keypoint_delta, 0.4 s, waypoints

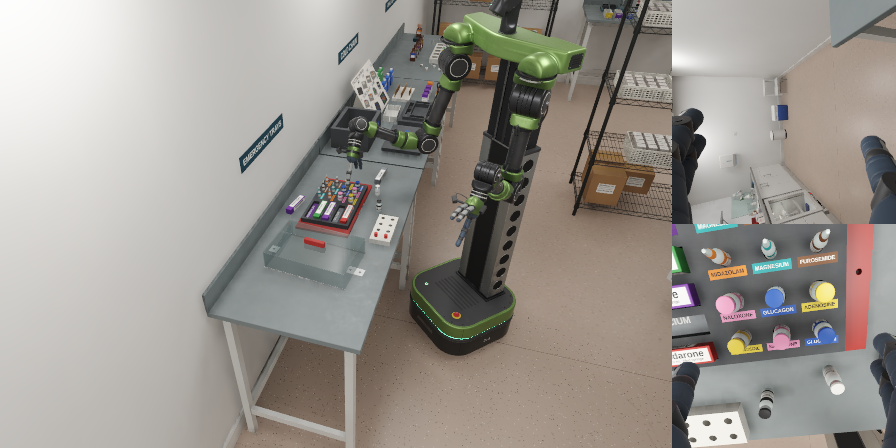R 59 1224 1971, 0 100 -1, 35 1 94, 126, tips 0 -80 142, 12 79 144, -12 80 143. L 398 1046 1315, -58 33 -74, 22 94 24, 126, tips 0 75 145, 12 -74 147, -12 -74 147. Base. Camera 1364, -1 61 79, 100 2 0

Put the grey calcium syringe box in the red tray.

R602516630496501505505498501t500500500i500500500m500500500 L500500500 B500500500
